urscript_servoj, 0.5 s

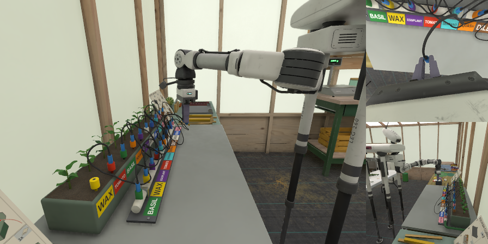R joints -65 96 82 108 -98 -96 -63, 710 86 223, 2 1 -100, 32 -95 -1, 12. Torso joints 679. Base. Camera 655 771 413, 9 -95 -28, -100 -9 -2
servoj([-1.1283, 1.6836, 1.4272, 1.8822, -1.7021, -1.6670, -1.0925])
rq_move(226)
set_torso([0.679])
set_base([0.000, 0.000, 0.0000])

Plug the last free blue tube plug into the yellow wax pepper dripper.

servoj([-1.2645, 1.6572, 1.4022, 1.7488, -1.5236, -1.4953, -0.6172])
rq_move(254)
set_torso([0.678])
